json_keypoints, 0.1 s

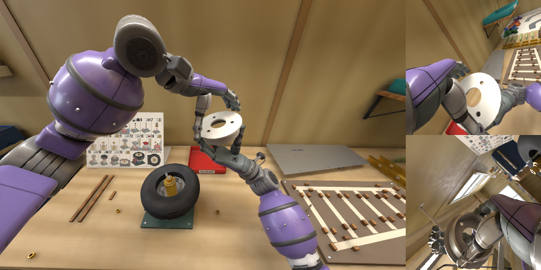R 480 -40 1183, -1 25 97, 26 93 -24, 96, tips 15 -10 124, 21 102 126, 4 100 126, -13 97 122. L 467 -34 1211, 4 -26 -97, -69 70 -21, 96, tips 14 26 114, 21 -121 114, 4 -122 116, -13 -122 112. Base. Head 1 33. Camera 160 2 1373, 84 2 -54, 2 -100 0
{"right": {"points": [480.7, -70.0, 1067.3, 464.5, -94.1, 1197.4, 495.2, 14.3, 1169.5], "thumb": [14.6, -10.3, 123.6], "index": [21.1, 101.9, 125.5], "middle": [3.7, 100.5, 125.8], "ring": [-12.7, 97.0, 122.2]}, "left": {"points": [463.2, -2.8, 1326.9, 427.7, 6.6, 1198.8, 507.2, -74.2, 1223.4], "thumb": [14.3, 26.4, 114.3], "index": [21.1, -120.8, 114.4], "middle": [4.0, -121.6, 115.7], "ring": [-12.7, -122.2, 111.8]}, "base": [0.0, 0.0, 0.000], "head": [0.020, 0.573]}

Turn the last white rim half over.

{"right": {"points": [480.6, -69.8, 1067.8, 466.4, -87.0, 1196.1, 493.1, 7.5, 1171.9], "thumb": [13.3, 22.8, 127.7], "index": [19.6, 88.3, 128.6], "middle": [4.7, 85.0, 126.2], "ring": [-11.7, 91.2, 122.8]}, "left": {"points": [463.5, -5.2, 1319.8, 427.8, 4.4, 1191.8, 507.2, -76.5, 1216.1], "thumb": [15.0, 28.2, 114.2], "index": [21.1, -120.9, 114.3], "middle": [4.0, -122.2, 116.0]}, "base": [0.1, 0.1, 0.000], "head": [0.022, 0.570]}
